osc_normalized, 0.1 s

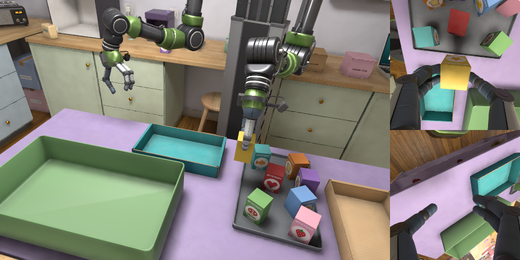R 477 -330 148, 19 42 -89, -4 91 42, 65, tips 0 -42 141, 12 40 142, -12 40 142. L 543 191 164, 0 1 -100, 97 24 0, 45, tips 0 31 145, 12 -31 147, -12 -31 146. Base. Camera 1125 312 577, -74 -36 -57, -47 88 6

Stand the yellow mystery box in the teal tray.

[0.000, 0.000, 0.000, 0.000, 0.000, 0.000, -0.02, 0.000, 0.000, 0.000, 0.000, 0.000, 0.000, 0.000, 0.000, 0.000, 0.029, -0.148, -0.001, 0.000, 0.000, 0.000, 0.53, 0.000, 0.000, 0.000, 0.000, 0.000, 0.000, 0.000, 0.000, 0.000, 0.000, 0.000, 0.000]
